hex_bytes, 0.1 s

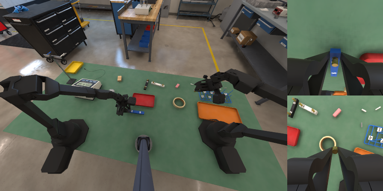R 340 482 378, -17 94 30, 97 11 19, 10. L -104 642 313, 39 92 -5, 16 -1 99, 19. Head 0 55. Camera 1508, 0 82 57, 100 0 0

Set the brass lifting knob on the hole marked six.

800800800800800800EA98068028068007FC80A6EA800800
